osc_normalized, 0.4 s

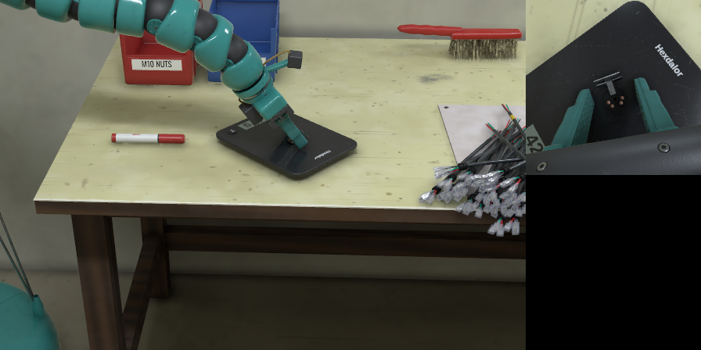R 809 -69 34, 53 23 -82, 39 -92 0, 45. Camera 805 -1392 731, -3 86 -51, 100 4 0

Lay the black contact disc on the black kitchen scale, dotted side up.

[-0.004, -0.001, 0.049, 0.000, 0.000, 0.000, 0.17]
